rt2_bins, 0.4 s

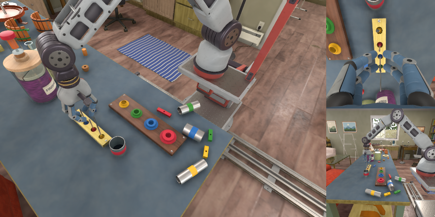R 892 -184 108, 0 0 -100, 100 0 0, 12, tips 18 -14 146, 18 13 146, -18 14 147, -18 -14 146. Camera 1034 262 623, -52 -37 -77, -64 77 6

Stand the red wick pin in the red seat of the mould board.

0 127 128 126 128 129 128 228 128 128 128 128 128 128 128 128 128 128 128 128
